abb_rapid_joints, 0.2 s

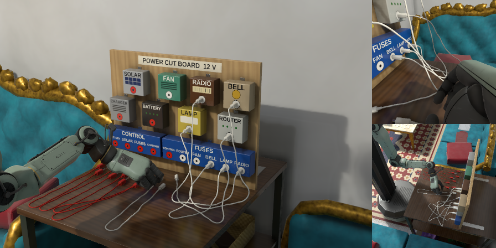R joints -1 4 97 -45 -72 108, 631 -130 56, 59 -8 -81, -4 -100 7, 10, tips 22 35 129, 23 77 130, 8 52 89, -14 48 80. Torso joints 645. Base. Camera -471 -949 694, 81 50 -31, 52 -85 -1
MoveAbsJ [-1.4,3.9,96.5,-45.1,-71.9,108.2], vmax, fine, tool0;
g_MoveTo 10.1;
Set_thumb [22.4,35.5,128.6];
Set_index [23.4,77.4,130.1];
Set_middle [7.9,52.1,89.2];
Set_ring [-13.5,48.3,79.7];
Set_torso [645.2];
Set_base [0.0,0.0,0.0];

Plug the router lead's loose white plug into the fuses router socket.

MoveAbsJ [1.5,8.3,90.0,-41.6,-68.3,102.7], vmax, fine, tool0;
Set_thumb [22.4,35.5,128.5];
Set_index [23.8,77.7,130.0];
Set_middle [7.8,52.4,88.8];
Set_ring [-13.5,47.9,79.7];
Set_base [0.1,0.0,0.0];
